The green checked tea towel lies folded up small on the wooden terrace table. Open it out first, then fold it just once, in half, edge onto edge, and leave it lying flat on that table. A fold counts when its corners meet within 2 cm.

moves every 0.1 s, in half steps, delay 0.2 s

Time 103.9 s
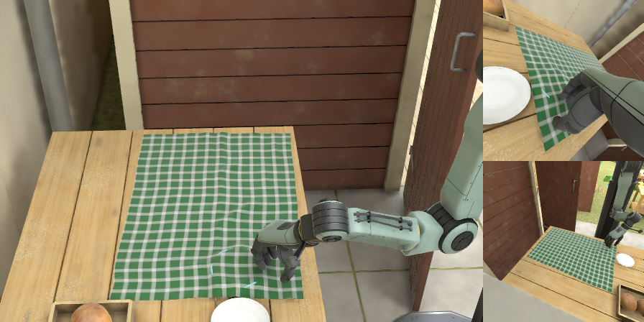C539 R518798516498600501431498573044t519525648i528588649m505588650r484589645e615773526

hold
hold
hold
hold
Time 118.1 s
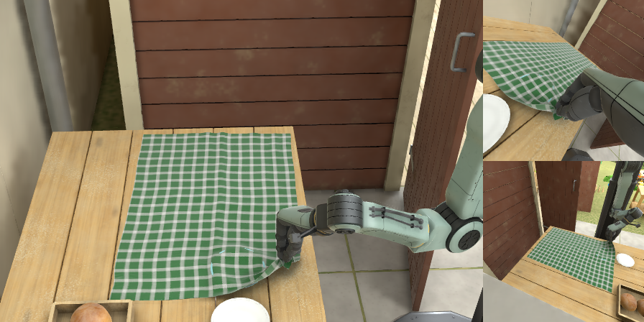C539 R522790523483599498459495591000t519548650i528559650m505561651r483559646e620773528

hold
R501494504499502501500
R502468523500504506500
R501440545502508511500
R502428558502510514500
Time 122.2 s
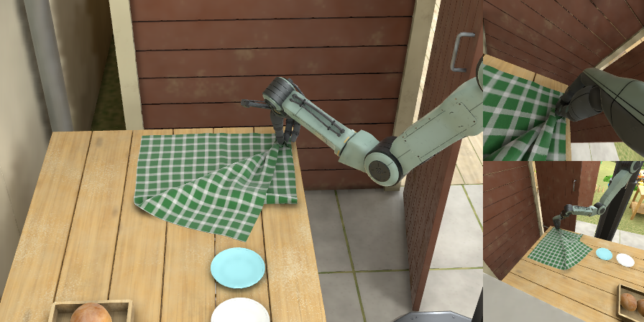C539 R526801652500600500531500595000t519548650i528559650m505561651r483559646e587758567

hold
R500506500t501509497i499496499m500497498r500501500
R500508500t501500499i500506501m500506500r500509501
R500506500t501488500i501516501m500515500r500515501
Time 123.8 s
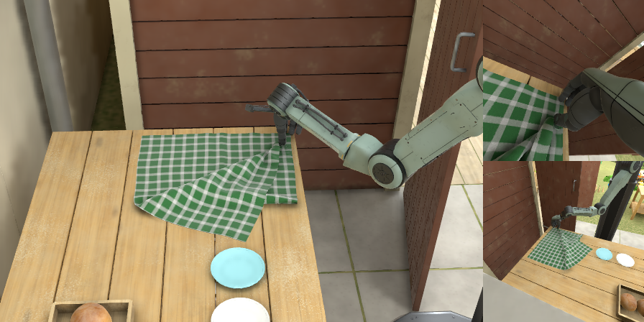C539 R530803658502600508527492596031t519531649i528581650m505581650r484582645e589759566

R504502534
R504500534
R506498533
R507500531
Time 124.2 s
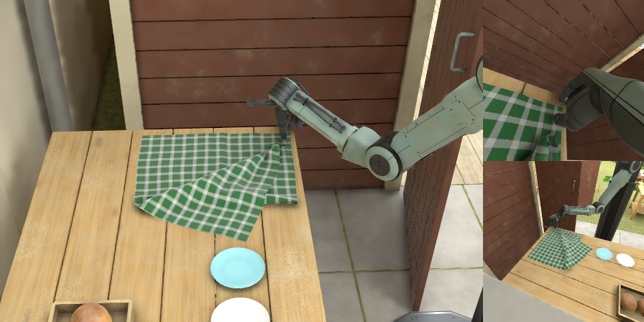C539 R531803667502600508527492596031t520531649i528581650m505581650r484582645e587756572

R506500533
R506500533
R506500533
R504500531
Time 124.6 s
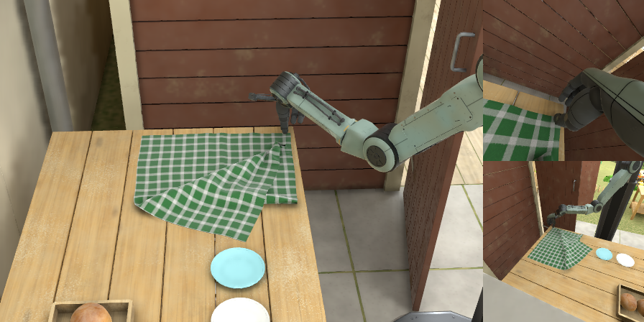C539 R532803673502600508527492596031t520531649i528581650m505581650r484582645e587754576

R504498531
R504488531
R502478523
R492462497501492499500
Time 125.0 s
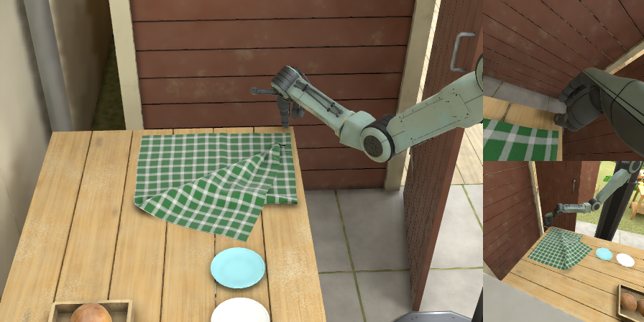C539 R533803680502600508527492596031t520531649i528581650m505581650r484582645e585750580

R482450468501486499500
R475450447500482500500
R474454442500482500500
R483472464500488500500
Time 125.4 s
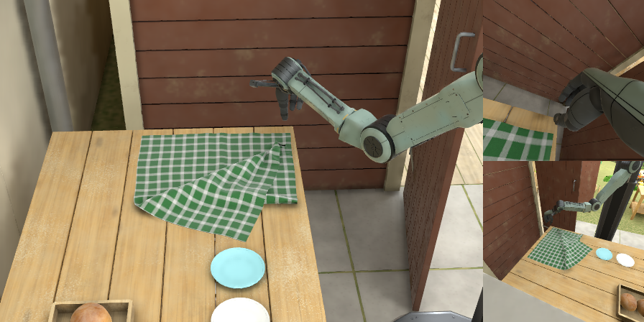C539 R531794678502600509520491597031t520531649i528581650m505581650r484582645e585750580

R495492488
R500500500
hold
hold
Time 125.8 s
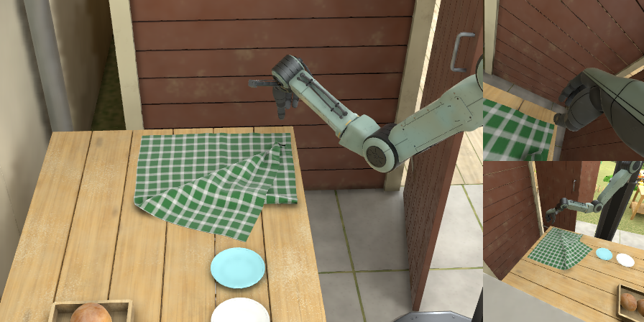C539 R528789671501600509513491599031t519531649i528581650m505581650r484582645e586754575

hold
R486486458499486499500t500497500i500503500m500503500r500503500
R472474420499472499500t500493500i500507500m500507500r500506500
R469470401499468499500t500492500i500508500m500508500r500507500
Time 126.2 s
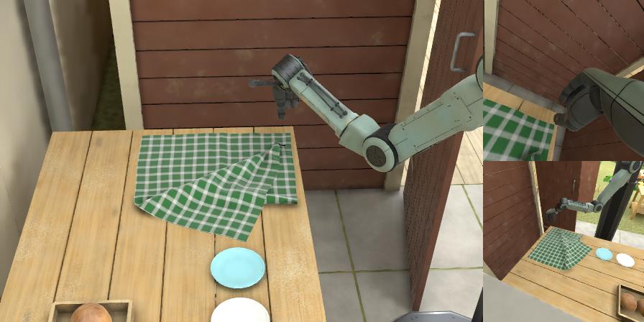C539 R527789670501600509512491599031t519531649i528581650m505581650r484582645e586753576

R467468400497466500500r500505500
R469470401496466498500
R469470404496466498500
R469470404496466498500
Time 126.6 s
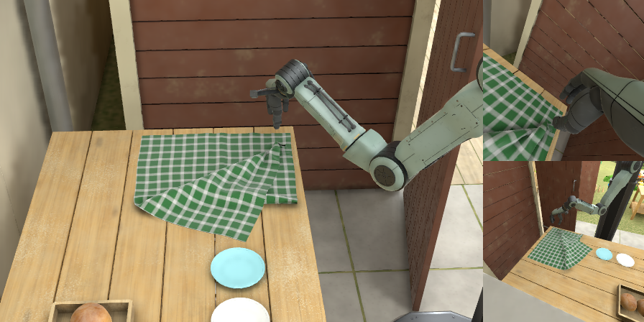C539 R520782649500600508487492599047t519523649i528589650m505589650r484590645e590760565

R467470402496466498500
R467468402496468498500
R469470404496468498500
R469470404496466498500
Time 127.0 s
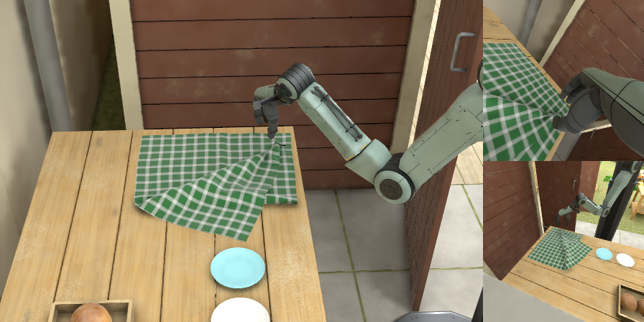C539 R513775628499600507462493592048t519523649i528590650m505590650r484590645e591763558

R467468402496466498500
R467468402496466498500
R467470402496466498500
R467470402496466498500
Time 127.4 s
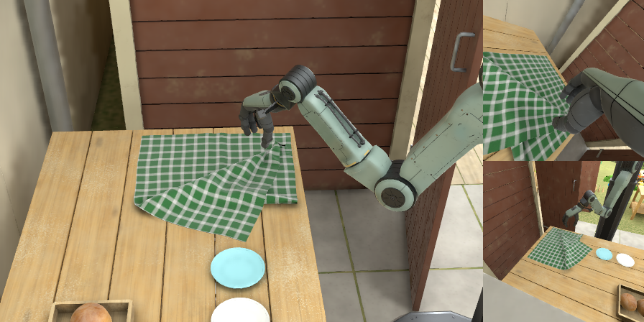C539 R506768607499600505441495580048t519523649i528590650m505590650r484590645e590764552

R467468402496466498500
R467468402496466498500
R467468402496466498500
R467470402496466498500
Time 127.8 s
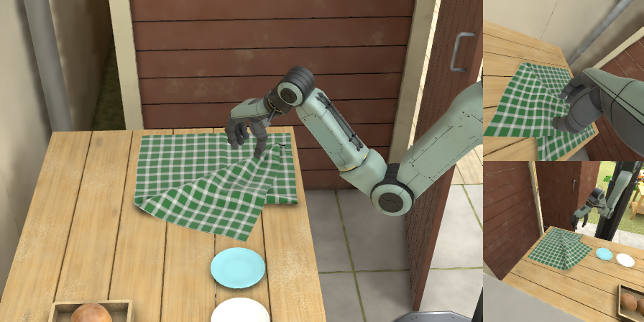C539 R499761585499600503422497563048t519523649i528590650m505590650r484590645e587763548

R468470410497470500500
R481482444497482500500
R495494480
hold
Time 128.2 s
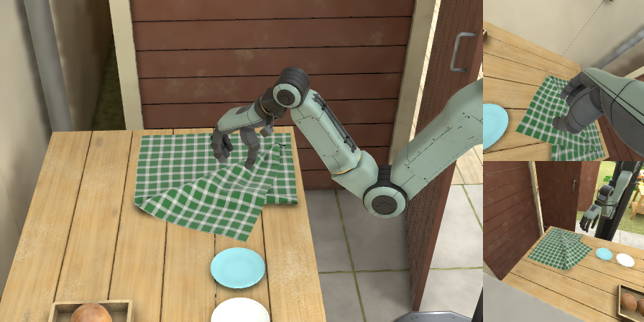C539 R493755565499600501410499543048t519523649i528590650m505590650r484590645e580761543

hold
hold
hold
R500504500
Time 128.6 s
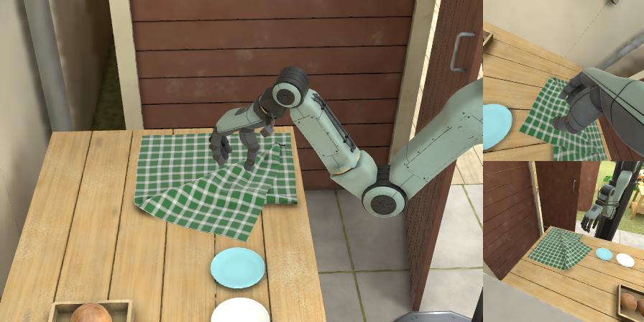C539 R493755565499600500409499542048t519523649i528590650m505590650r484590645e580760543

R499512501e501510501
R500524500e499524501
R500534500e499536501
R500544500e503542500
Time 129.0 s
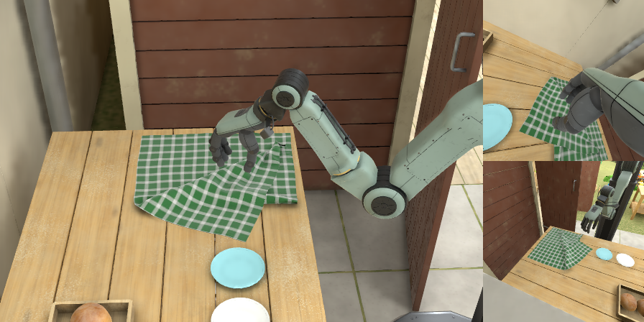C539 R493757565499600500409499542048t519523649i528590650m505590650r484590645e580761543

R500550500e507544499
R500546500e504542499
R500540500e500540500
R500540500e500540500
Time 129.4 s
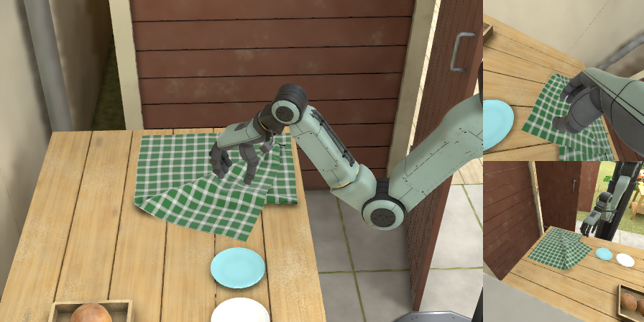C539 R493767565499600500409499542048t519523649i528590650m505590650r484590645e581770543

R500540500e500540500
R500540500e500540500
R500540500500498500500e500540500
R500538500e499540501
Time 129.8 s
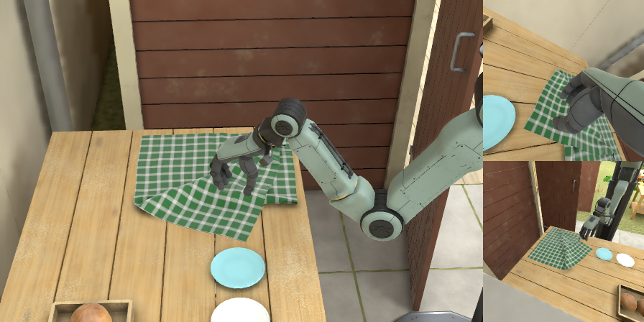C539 R492776565499600500409499542048t519523649i528590650m505590650r484590645e581779543

R500540500e500542500
R500542500e500542500
R501540499e500542500
R501540499e500542500
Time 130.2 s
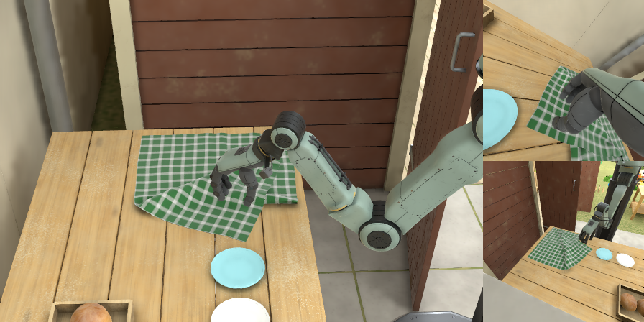C539 R492785565499600500409499541048t519523649i528590650m505590650r484590645e581788543

R500540500e500540500
R500534500e496536501
R500522500e491530502
hold
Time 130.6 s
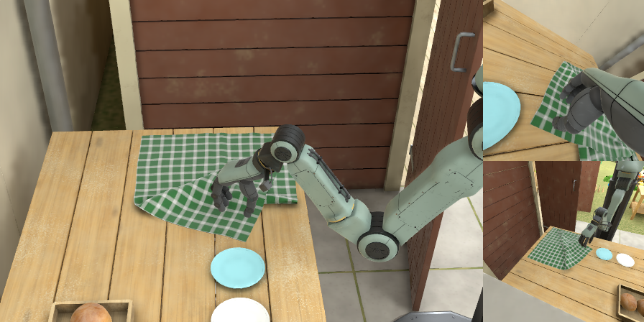C539 R493794565499600500409499541048t519523649i528590650m505590650r484590645e581797543

hold
hold
hold
hold
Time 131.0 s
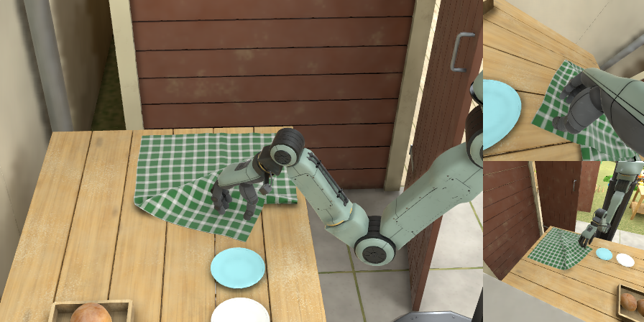C539 R493795565499600500409499541048t519523649i528590650m505590650r484590645e580801543

R500518500
R499534501500502500500
R499540501
R500538500
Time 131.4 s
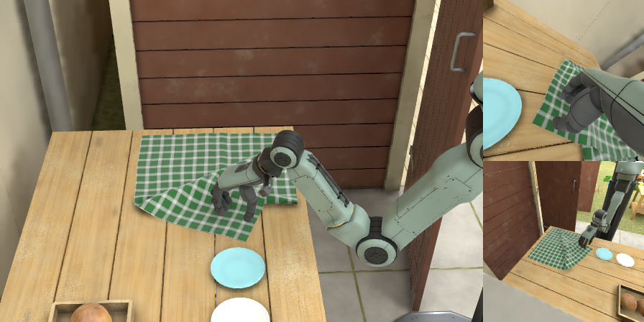C539 R493798565499600500409499542048t519523649i528590650m505590650r484590645e581801543

R500530500
R500520500
R500510500
hold
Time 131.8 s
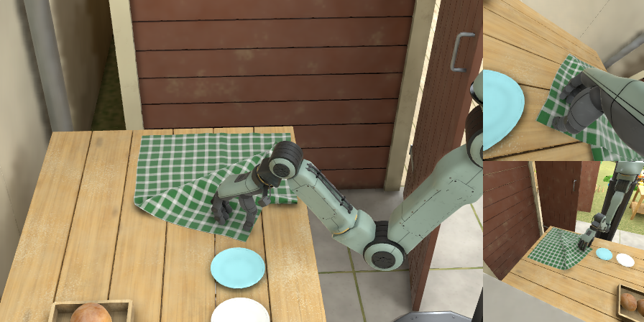C539 R492805565499600500409499542048t519522649i528589650m505590650r484590645e586804542

Ri499500500
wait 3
R500504500
Ri500500499
Rt501500500
hold
hold
Rt501502500i500500501m500498500r500498500
Rt500505500i500497501m500495500r500495500
Rm500495500
Ri500495500m500495500r500495500
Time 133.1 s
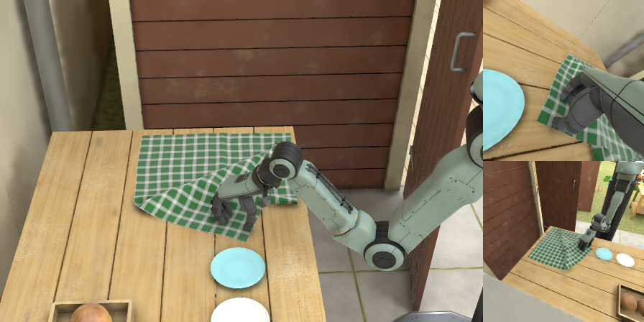C539 R492805565500600500409500542048t519523648i527590649m505589650r484590645e585804542

Rt500504500i500494500m500495500r500495500
Rt500504500i500494500m500495500r500495500
Rt500504500i500494500m500495500r500495500
Rt500505500i500494500m500495500r500495500
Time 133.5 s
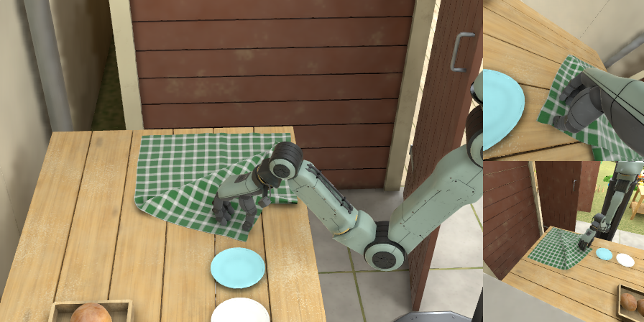C539 R492805565500600500409500542039t519526649i527584650m505583650r484583645e585804542

R500504500t500505500i500494500m500495500r500495500
Rt501506500i500494500m500495500r500495500
Rt501506500i500494500m500495500r500495500
Rt500506500i500493500m500494500r500495500
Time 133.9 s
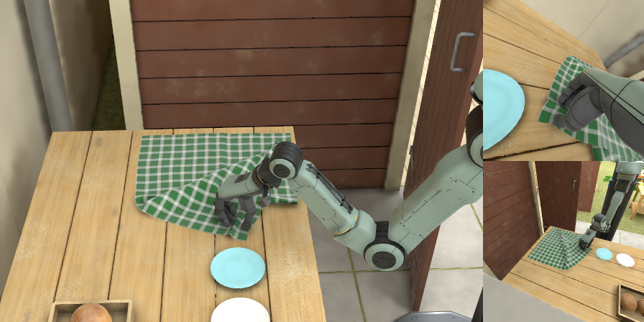C539 R492805565500600500409500542028t519530649i527577650m505577650r484576645e585804542

Rt500506500i500493500m500494500r500495500
Rt500506500i500493500m500494500r500495500
Rt500507500i500493500m500494500r500495500
Rt500507500i500492499m500494500r500495500
